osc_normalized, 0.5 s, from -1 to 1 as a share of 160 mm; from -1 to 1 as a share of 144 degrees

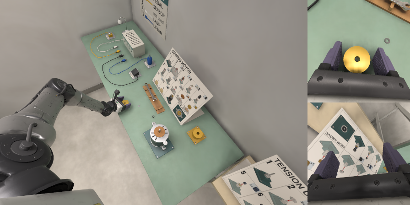R 326 -512 1108, 18 1 -98, -71 69 -13, 94. L 411 534 849, 82 0 -57, 0 -100 -1, 67. Base. Head 45 61. Camera 206 46 1731, 34 34 -88, 71 -71 0

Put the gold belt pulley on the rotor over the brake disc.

[0.000, 0.000, 0.000, 0.000, 0.000, 0.000, -1.00, -0.001, 0.001, -0.030, 0.000, 0.000, 0.000, 0.42, 0.000, 0.000, 0.000, 0.000, 0.000]
